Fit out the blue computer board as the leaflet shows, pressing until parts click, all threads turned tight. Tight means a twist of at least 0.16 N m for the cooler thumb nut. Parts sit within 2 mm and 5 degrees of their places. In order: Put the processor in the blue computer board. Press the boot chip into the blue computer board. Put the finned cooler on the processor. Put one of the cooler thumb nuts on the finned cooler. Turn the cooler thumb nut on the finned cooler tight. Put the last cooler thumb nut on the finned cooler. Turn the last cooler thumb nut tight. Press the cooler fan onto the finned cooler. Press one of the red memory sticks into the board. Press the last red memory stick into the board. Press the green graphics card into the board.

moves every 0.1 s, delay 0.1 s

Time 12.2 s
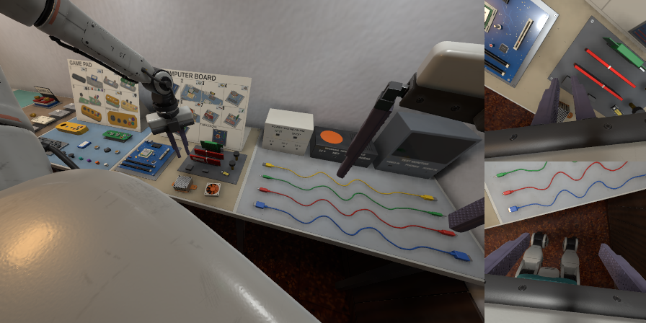C546 R553551281500600500578500438128e598495223 L445607361499600500586501551022e417486316 E538546

L559500482500473499500e517506513
L557501483500475499500e520509515
L548504486500479499500e518510514
L536506489500483499500e515511513
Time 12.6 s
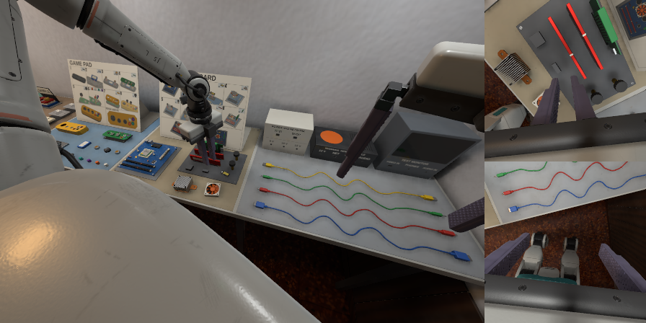C546 R553551281500600500578500438128e598495223 L471607352500600500561501579022e426488321 E538546

L521507495500490499500e507510510
L508506499500496499500e500509506
L501504500e497506503
Le497502501
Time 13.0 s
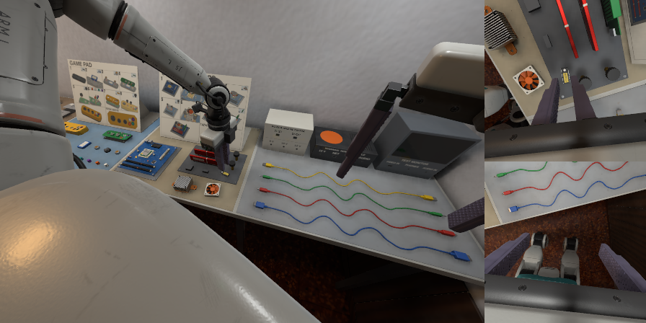C546 R553551281500600500578500438128e598495222 L481610349500600499547501588022e431492325 E538546

hold
hold
L500511501e501509505
L501522501e501517510
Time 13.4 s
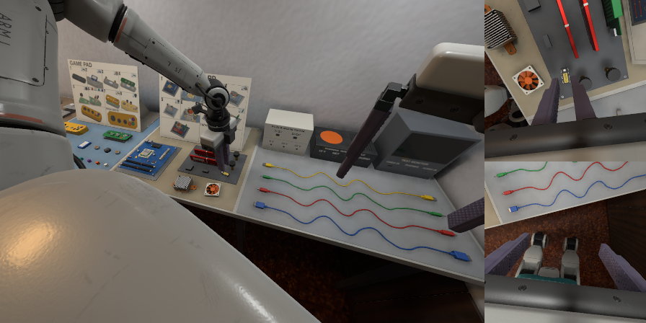C546 R553551281500600500578500438128e598495223 L481611349500600500547500588022e430493326 E538546

L500525500501500501500e500521512
L500520500e498518510
L500511500
L500504501
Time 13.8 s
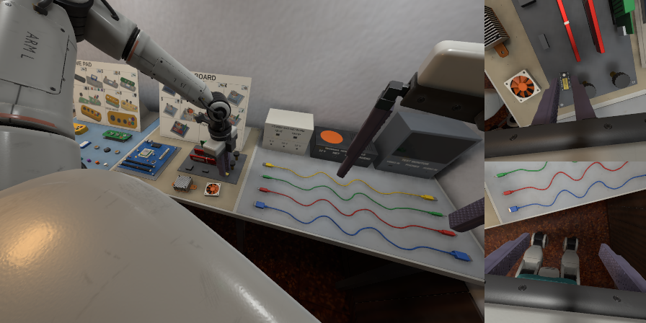C546 R553550281500600500578500438128e598495222 L481620349499600500547500588022e430500330 E538546

L501500500500500499500
L500500500500500500478
L500500500500500500500
hold
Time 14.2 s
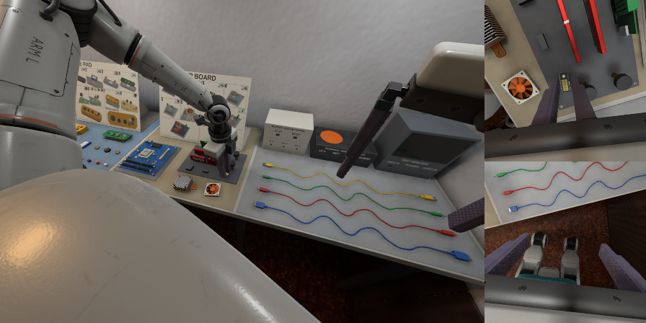C546 R553551281500600500578500438128e598495222 L481621349500600500547500588022e430501331 E538546

hold
hold
hold
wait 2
L499486500
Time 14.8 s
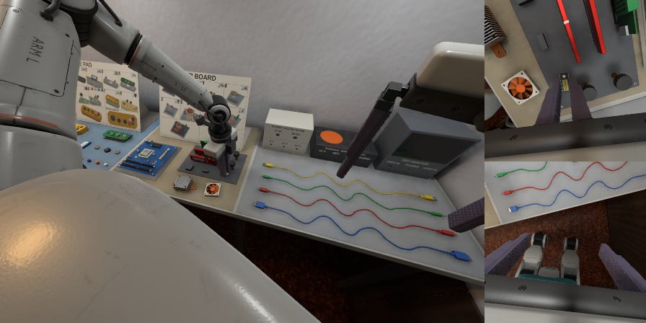C546 R553551281500600500578500438128e598495222 L481621349500600500547500588015e430501331 E538546

L497472502
L487464506500498500500
L476464511
L465473517499497500500
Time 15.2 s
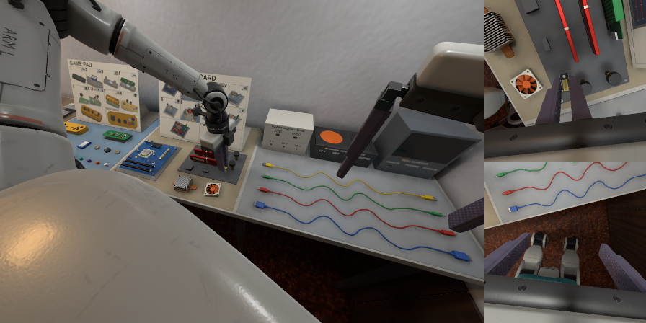C546 R553551281500600500578500438128e598495223 L479611351500600501546499589015e424497327 E538546

L457484521499497501500
L453493522500497501500e465514487
L453498523500497501500e469516488
L452500523500496501500
